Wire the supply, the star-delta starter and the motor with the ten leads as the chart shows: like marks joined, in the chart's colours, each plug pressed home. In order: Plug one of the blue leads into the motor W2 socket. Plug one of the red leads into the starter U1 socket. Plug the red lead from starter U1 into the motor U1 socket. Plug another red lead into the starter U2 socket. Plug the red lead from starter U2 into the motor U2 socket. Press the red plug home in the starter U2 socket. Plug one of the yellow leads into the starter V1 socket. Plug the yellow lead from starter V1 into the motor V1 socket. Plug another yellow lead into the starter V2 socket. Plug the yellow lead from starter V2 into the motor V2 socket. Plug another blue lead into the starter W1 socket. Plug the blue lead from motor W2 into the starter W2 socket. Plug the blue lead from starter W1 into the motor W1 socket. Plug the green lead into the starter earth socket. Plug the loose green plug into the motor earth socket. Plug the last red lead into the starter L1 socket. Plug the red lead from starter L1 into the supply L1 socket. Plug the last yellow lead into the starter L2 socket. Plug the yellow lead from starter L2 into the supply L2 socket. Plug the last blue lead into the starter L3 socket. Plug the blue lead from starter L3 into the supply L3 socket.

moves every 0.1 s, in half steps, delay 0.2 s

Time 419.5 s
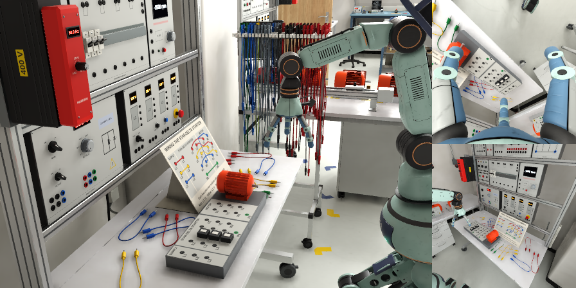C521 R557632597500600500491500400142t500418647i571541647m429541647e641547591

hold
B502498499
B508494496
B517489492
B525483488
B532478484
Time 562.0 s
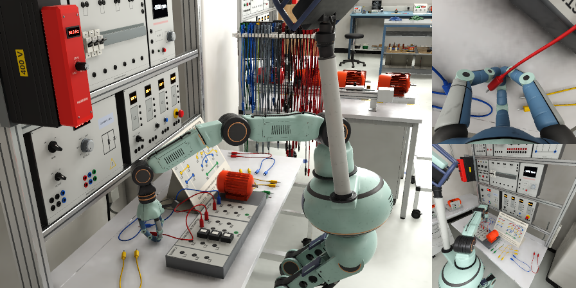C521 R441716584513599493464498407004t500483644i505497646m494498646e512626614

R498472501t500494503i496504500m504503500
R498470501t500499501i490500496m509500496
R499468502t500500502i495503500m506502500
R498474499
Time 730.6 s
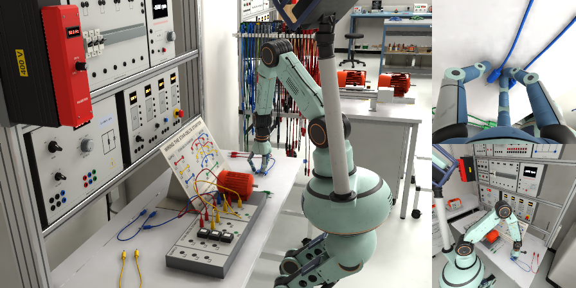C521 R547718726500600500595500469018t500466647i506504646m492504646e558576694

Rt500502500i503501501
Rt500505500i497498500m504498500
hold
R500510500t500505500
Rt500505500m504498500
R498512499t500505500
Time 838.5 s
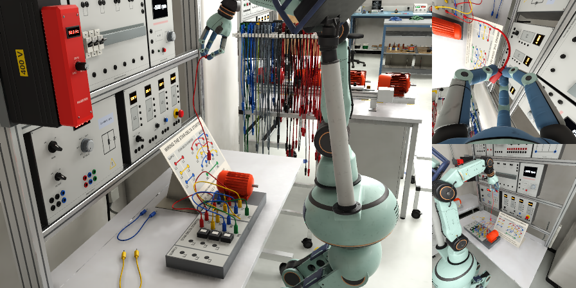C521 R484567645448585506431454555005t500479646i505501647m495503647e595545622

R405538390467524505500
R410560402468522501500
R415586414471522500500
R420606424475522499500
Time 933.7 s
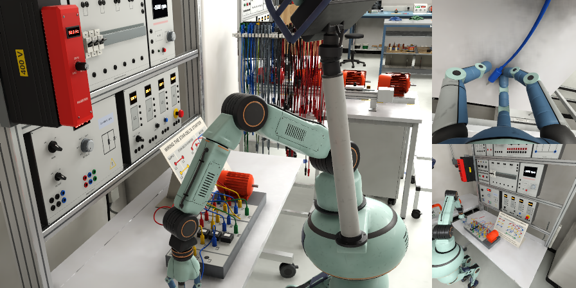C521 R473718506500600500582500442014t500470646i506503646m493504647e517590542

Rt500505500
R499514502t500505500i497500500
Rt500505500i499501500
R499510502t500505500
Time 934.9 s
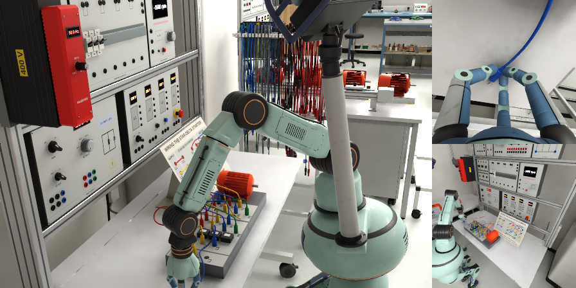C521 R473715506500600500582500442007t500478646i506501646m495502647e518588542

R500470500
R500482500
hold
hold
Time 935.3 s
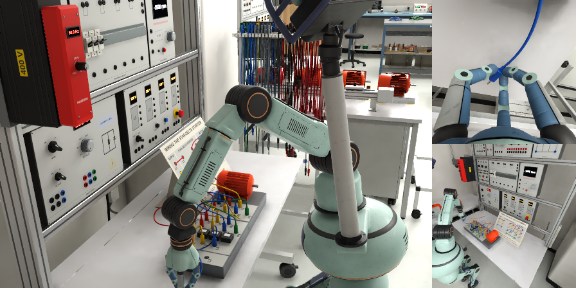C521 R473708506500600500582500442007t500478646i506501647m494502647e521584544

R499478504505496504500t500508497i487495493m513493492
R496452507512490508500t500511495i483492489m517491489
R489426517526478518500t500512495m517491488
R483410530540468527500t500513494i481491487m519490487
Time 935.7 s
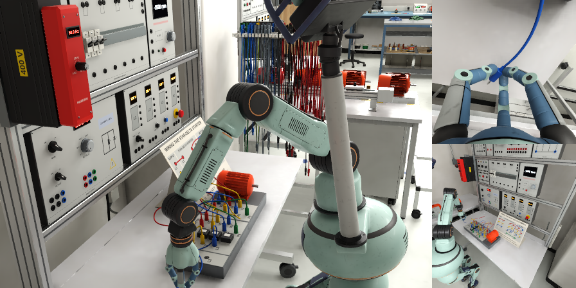C521 R472703507497600504584505445006t500478646i506501647m494502647e523581544

R482406539547466533500t500515493i479490485m521489485
R483408543547470533500t500516492i477489483m523488483
R489408551547472533500t500517492i476489482m524487482
R499414560547474531500
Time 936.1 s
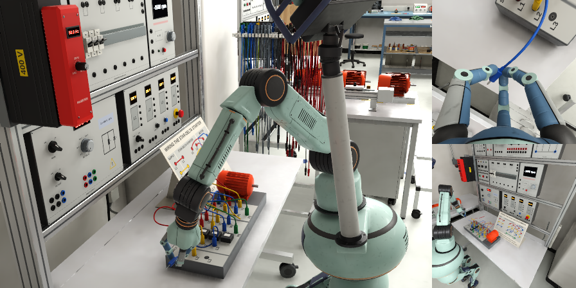C521 R468683516471591530589538473005t500479646i505501646m495502647e533571544

R509420569546478526500
R517426576546480522500
R524432580544482519500
R533440579542484514500
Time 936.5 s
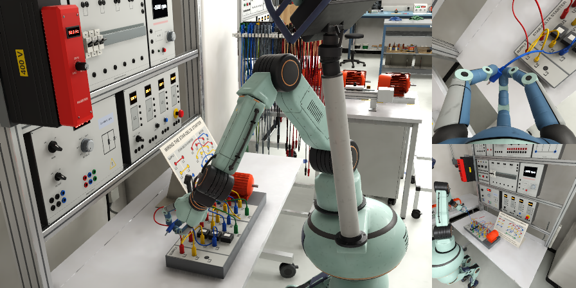C521 R468667529449572547582557500005t500479646i505501646m495502647e540564547

R548460577546482505500
R564488567551480496500
R570526538556476487500
R569560506560470480500
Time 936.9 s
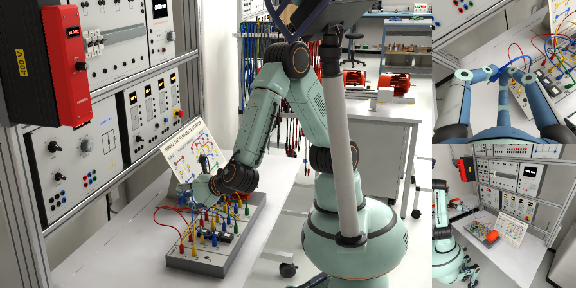C521 R476656546436550559575559531005t500479646i505501646m495502647e548558554

R561576485561468477500t500514494i479490486m521489485
R556582475561468477500t500512495i481491488m519490487
R547586468558470480500t500511495i483492488m518491488
R536590465555472483500
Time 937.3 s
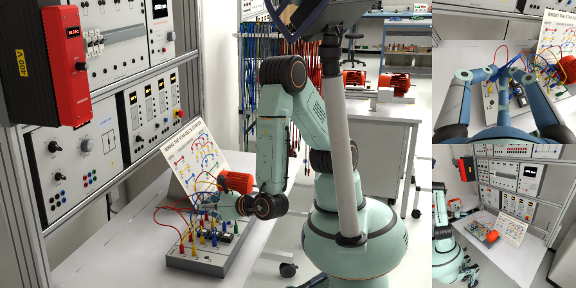C521 R491670546426529561567520572006t500479646i505501647m495502647e542569535

R511596478548482487500
R485594495533492493500
R472570510518496497500t500513494i480491486m520490486
R475540515t500515493i478490484m522488484
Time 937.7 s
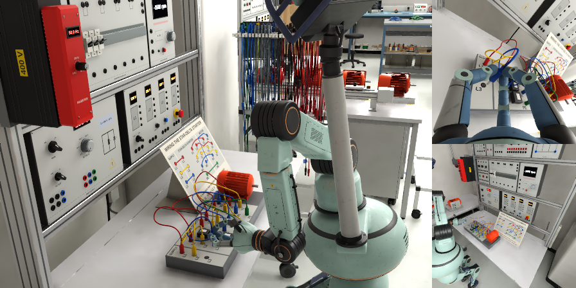C521 R495687541420516557556489582006t500479646i505501646m495502647e536588518

R486518512500500500500t500517492i476489482m524487481
Rt500514494i479490486m521489485
Rt500511495i483492488m518491488
hold
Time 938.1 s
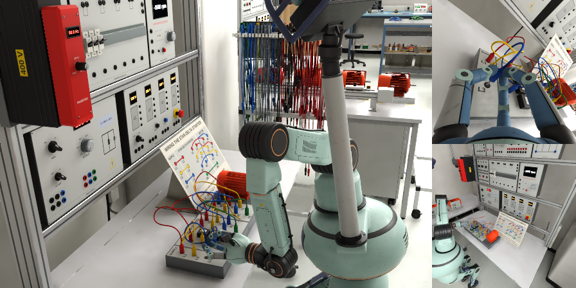C521 R490695544419514558556484582005t500479646i505501646m495502647e528602515

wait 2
R498508508
R494514513
R493514510
R496508507
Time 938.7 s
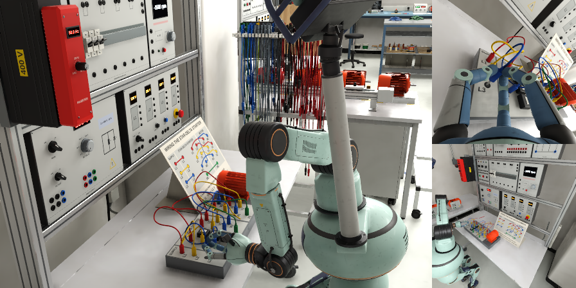C521 R490696545419514558556485582006t500479646i505501646m495502647e527603516

R498506506
hold
R500504500
R500504500
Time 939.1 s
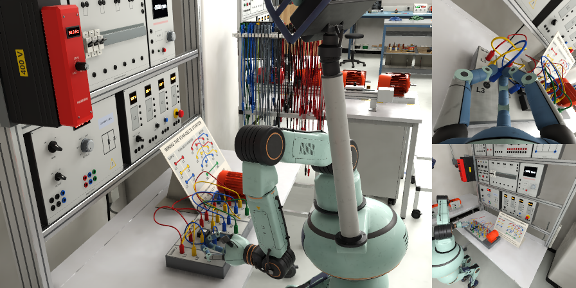C521 R489698546419514558556485582006t500479646i505501646m495502647e526604516

hold
hold
R500504500t500514494i480491486m520489485
R501506498t500516492i477489483m523488482
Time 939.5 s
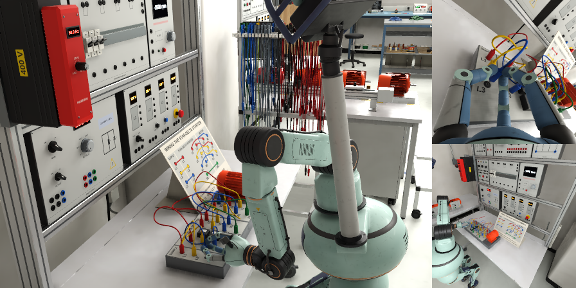C521 R489699546419514558556485582006t500479646i505501646m495502647e526605516

R503504497t500517492m524488482
R503502497
R503504497
R504506495
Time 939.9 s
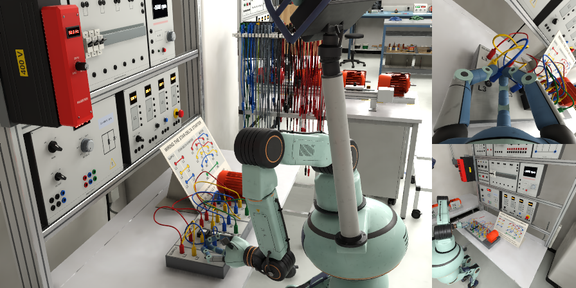C521 R489700546419514557556485582005t500479646i505501646m495502647e526606515

R504504493499500498500
R504502495497500495500t500519491i474487479m526486479
R502502499494500492500t500521489i471486476m528484476
R500504500491500489500t500523487i469484472m531483472
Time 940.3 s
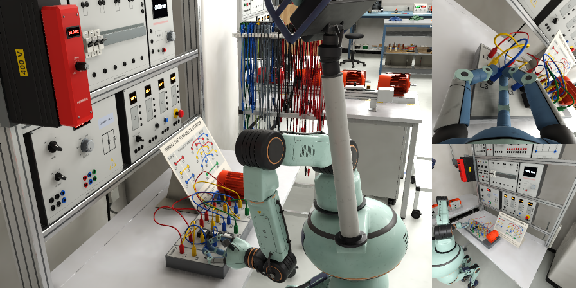C521 R490700545419515557555485582005t500479646i506501646m495502647e527605515

R500504500493500489500i469484473
hold
Rt500523488
hold
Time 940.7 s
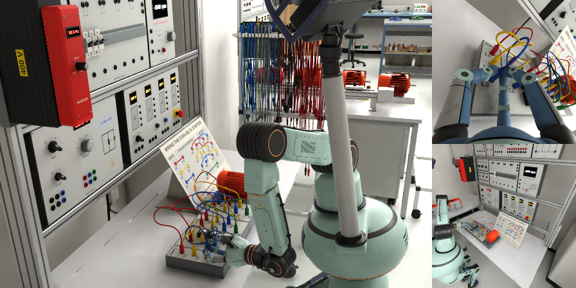C521 R490701545421522557555485582005t500480645i505501646m496502646e527602516

R500502500t500525485i466483468m533481468
R499502502t500527484i464482465m535480465
R498502501t500528483i464482464m535480464
R498502501
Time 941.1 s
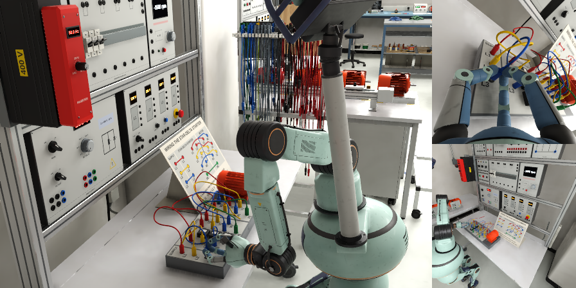C521 R490701545421522557555485582004t500480645i505501646m496502646e527601517

R499504502
R500508500494500492500
R500512500489500486500
R499512502493500489500
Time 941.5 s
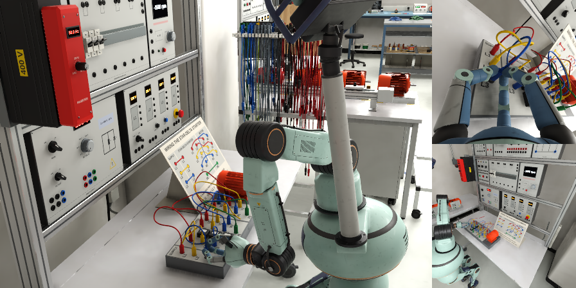C521 R490702545421525556554485583004t500480645i505501646m496502646e527601518

R499516502
hold
R500508500499500498500
hold
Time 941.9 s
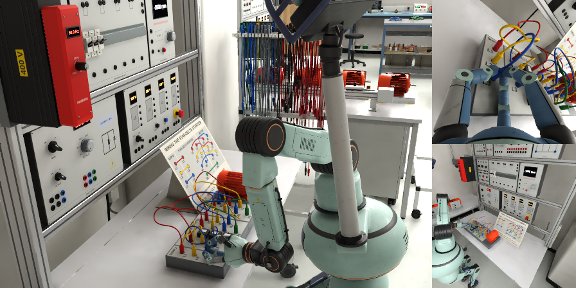C521 R490703545422529556554486583004t500480645i506501646m496502646e527599519

hold
R500504500
R500500500
hold
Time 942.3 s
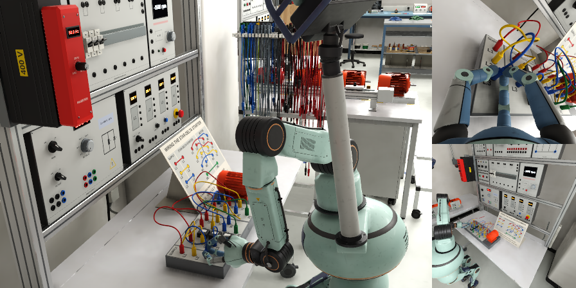C521 R490703545422530555554486583004t500480645i506501646m496502646e527599519

hold
Rt500510494i478490483m521488482
Rt500484499i502503500m496503500
Rt500486498
Rt500486498
R498500499t500493501m497502501
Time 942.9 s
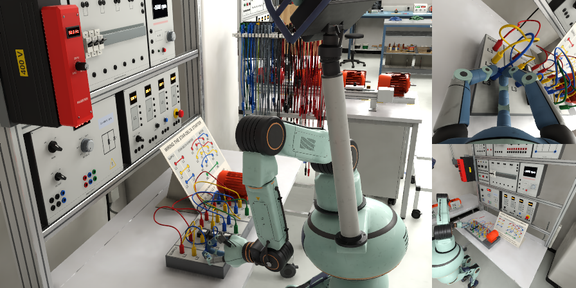C521 R490703546423531555554485583010t500474644i507501646m494503646e527598519

Rt500500502m495502501
Rt500504502m493501501
Ri499500500m493501501
Rm492500502
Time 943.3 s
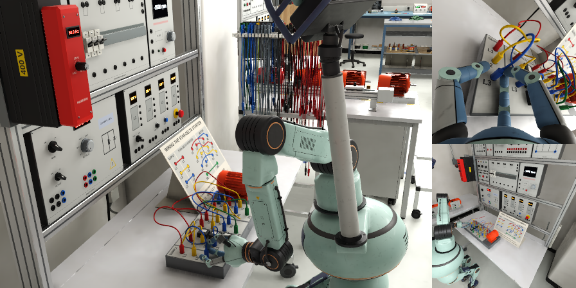C521 R490703545423531555554485583020t500464644i508504646m493505646e527598519

hold
Rm492500503
Rm493500503
R502502499m494500502
R509496497m497499501
R519486491m500498499
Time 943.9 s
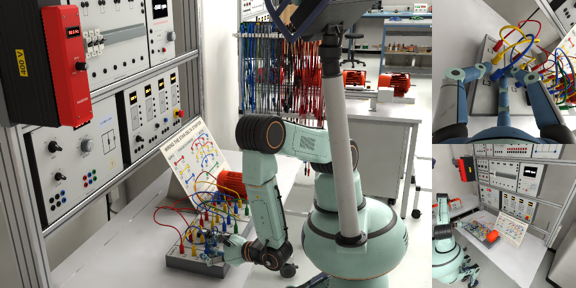C521 R490703545423531555554485583019t500468645i507504646m489506648e527598519

R524470484m504499497
R522456482499500498500t500499501m505500498
R503444476487500481500
R482434470473502465500t500498501
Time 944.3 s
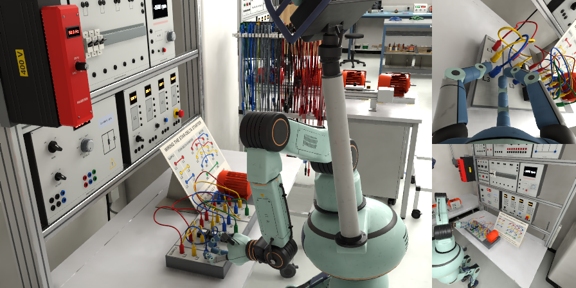C521 R493699544423531555553485583019t500468645i507504646m488504648e530595518

R470430466467502457500
R469428466468500455500
R469428466468498455500
R469430466467498457500
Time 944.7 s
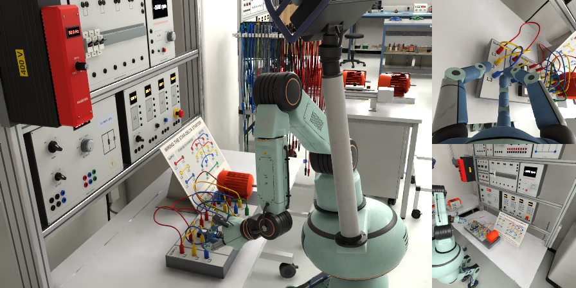C521 R491687537433555549551487585018t500467646i507504646m491505647e540570535

R469432466467500457500
R470436466469500457500
R480456477477500472500
R493484489
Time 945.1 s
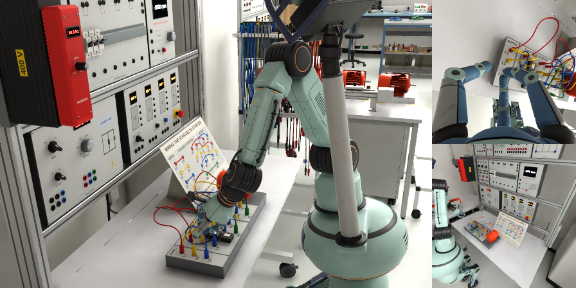C521 R486672529456584532547491588018t500466646i507504646m492505647e549556556

R501500498
hold
hold
hold
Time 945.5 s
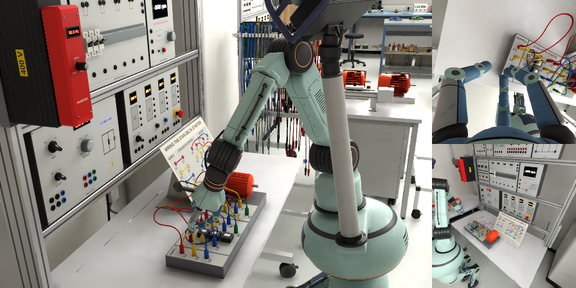C521 R483667525467592523546495589018t500466646i507504646m492505647e551555560

hold
R501502502
hold
hold
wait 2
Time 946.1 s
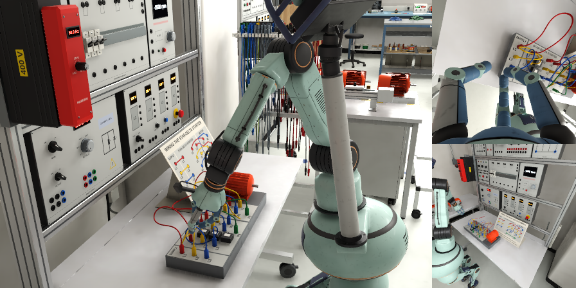C521 R484667526467592523546494589018t500466646i507504646m492505647e551555560

hold
hold
hold
hold
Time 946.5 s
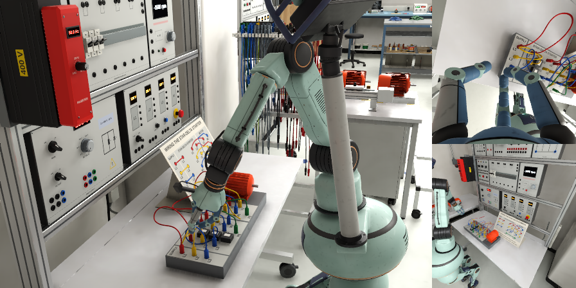C521 R484667526467592523546494589018t500466646i507504646m492505647e551555560

hold
hold
hold
hold
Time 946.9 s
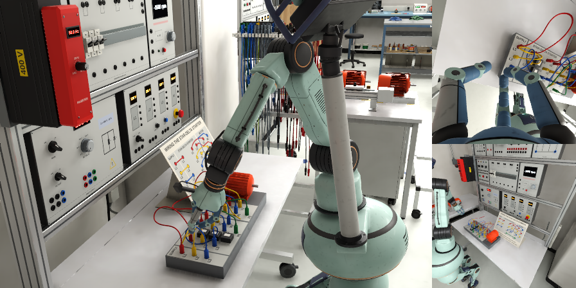C521 R484667526467592523546494589018t500466646i507504646m492505647e551555560

done
